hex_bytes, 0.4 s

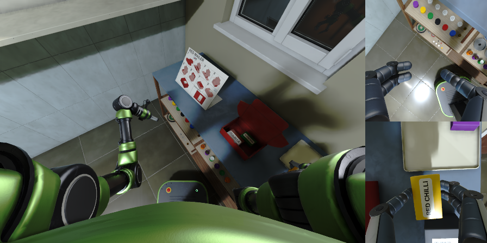R 616 736 115, 27 95 18, 59 -2 -81, 49, tips 0 -32 145, 12 33 146, -12 33 146. L -213 725 453, 9 93 36, 92 6 -39, 52, tips 0 36 133, 12 -34 134, -12 -34 134. Base. Camera 856, 0 87 50, 100 0 0

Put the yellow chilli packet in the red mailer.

5DB34874C80B72D80DBB78008008008008008008008008007FE7FC80180080080095D800800800800800800800800800800800800
